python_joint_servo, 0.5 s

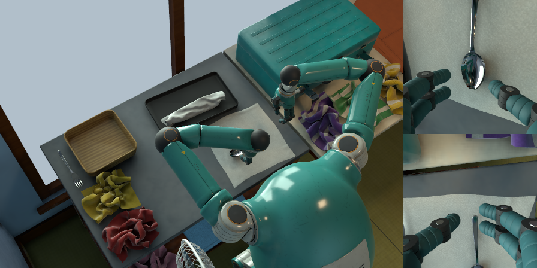R joints 104 82 -59 128 103 -94 -107, 405 -216 882, -3 0 -100, -100 2 3, 22, tips 0 -20 146, 12 19 147, -12 19 147. L joints 123 37 -81 133 -109 94 -62, 382 -11 838, 42 -3 -91, -91 7 -42, 44, tips 0 31 145, 12 -30 147, -12 -30 147. Torso joints 350. Base. Camera -315 635 2466, 43 -29 -85, -53 -85 2
right.servo_j([1.818, 1.437, -1.021, 2.232, 1.806, -1.645, -1.876])
right.gripper.move(0.022)
right.move_thumb(0.000, -0.020, 0.146)
right.move_index(0.012, 0.019, 0.147)
right.move_middle(-0.012, 0.019, 0.147)
left.servo_j([2.141, 0.654, -1.408, 2.318, -1.909, 1.639, -1.079])
left.gripper.move(0.044)
left.move_thumb(0.000, 0.031, 0.145)
left.move_index(0.012, -0.030, 0.147)
left.move_middle(-0.012, -0.030, 0.147)
torso.move(0.350)
base.move(0.000, 0.000, 0.000)

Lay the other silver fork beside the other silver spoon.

right.servo_j([1.836, 1.443, -1.048, 2.233, 1.808, -1.632, -1.879])
left.servo_j([2.157, 0.723, -1.311, 2.209, -1.696, 1.655, -1.083])
left.gripper.move(0.045)
